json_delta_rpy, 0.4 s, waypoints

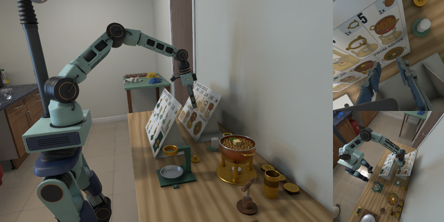R 670 182 209, 24 -4 -97, -26 -97 -2, 41. Base. Camera 297 -967 565, 17 93 -31, 98 -20 -6

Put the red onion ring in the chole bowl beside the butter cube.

{"arm": {"position": {"x": -30.6, "y": 146.7, "z": -0.8}, "rotation": {"roll": 2.8, "pitch": -2.3, "yaw": 20.3}}, "base": {"forward": 0.0, "left": 0.2, "turn_left": 0.0}}
